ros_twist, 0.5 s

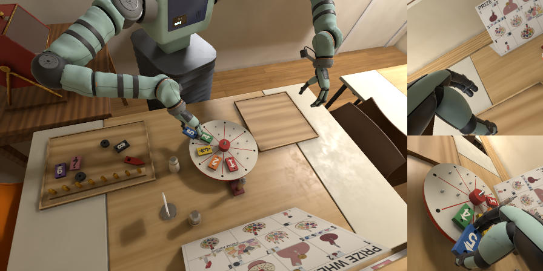R 429 -223 93, -2 -1 -100, 94 34 -2, 48, tips 13 9 105, 17 69 105, 3 69 105. L 622 192 192, -7 -29 -96, -97 25 -1, 58, tips 13 -4 105, 18 -75 105, 4 -75 105. Base. Camera 765 -479 706, -40 39 -83, 62 78 7

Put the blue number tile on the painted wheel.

right_twist: {linear: {x: 0.073, y: 0.185, z: -0.006}, angular: {x: -0.01, y: -0.03, z: -1.25}}
right_gripper: {position: 0.033}
right_thumb: {thumb_x: 0.000, thumb_y: 0.000, thumb_z: 0.000}
right_index: {index_x: 0.000, index_y: 0.000, index_z: 0.000}
right_middle: {middle_x: 0.000, middle_y: 0.000, middle_z: 0.000}
left_twist: {linear: {x: 0.000, y: 0.001, z: 0.000}, angular: {x: 0.00, y: 0.00, z: 0.00}}
left_gripper: {position: 0.058}
left_thumb: {thumb_x: 0.000, thumb_y: 0.000, thumb_z: 0.000}
left_index: {index_x: 0.000, index_y: 0.000, index_z: 0.000}
left_middle: {middle_x: 0.000, middle_y: 0.000, middle_z: 0.000}
cmd_vel: {linear: {x: 0.000, y: 0.000}, angular: {z: 0.000}}
